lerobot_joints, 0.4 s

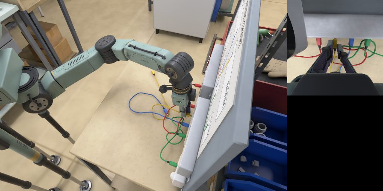R joints -21 101 75 80 -93 -96 -23, 802 -217 79, 16 -12 -98, -61 -79 0, 11. Torso joints 618. Base. Camera 569 -545 716, 12 58 -81, 96 -26 -4
{"j1.pos": -21.4, "j2.pos": 100.7, "j3.pos": 75.0, "j4.pos": 80.1, "j5.pos": -93.4, "j6.pos": -95.7, "j7.pos": -22.9, "grip.pos": 9, "t1.pos": 617.6, "forward.pos": 0.0, "left.pos": 0.0, "turn_left.pos": 0.0}

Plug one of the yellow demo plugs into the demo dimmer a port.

{"j1.pos": -20.1, "j2.pos": 100.5, "j3.pos": 75.3, "j4.pos": 78.1, "j5.pos": -92.2, "j6.pos": -94.6, "j7.pos": -22.0, "grip.pos": 0, "t1.pos": 617.5, "forward.pos": 0.1, "left.pos": 0.0, "turn_left.pos": 0.0}
